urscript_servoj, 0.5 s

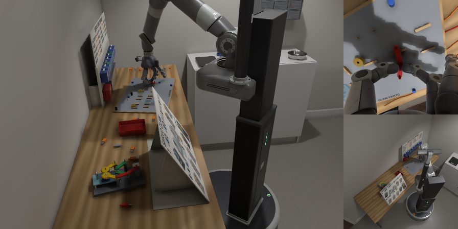R joints -10 49 -21 99 14 42 51, 621 -59 894, 0 -1 -100, 6 -100 1, 6, tips 0 -17 158, 30 115 165, 0 12 160, -30 113 166. Torso joints 850. Base. Camera -486 1220 1611, 52 -70 -50, -81 -58 -4
servoj([-0.1758, 0.8501, -0.3612, 1.7299, 0.2513, 0.7395, 0.8892])
rq_move(246)
set_thumb([0.000, -0.017, 0.158])
set_index([0.030, 0.115, 0.165])
set_middle([0.000, 0.012, 0.160])
set_ring([-0.030, 0.113, 0.166])
set_torso([0.850])
set_base([0.000, 0.000, 0.0000])

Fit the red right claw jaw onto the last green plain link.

servoj([-0.1863, 0.8186, -0.3754, 1.7370, 0.2305, 0.7710, 0.8887])
rq_move(255)
set_thumb([0.000, -0.009, 0.154])
set_index([0.030, 0.103, 0.172])
set_middle([0.000, 0.002, 0.155])
set_ring([-0.030, 0.100, 0.173])
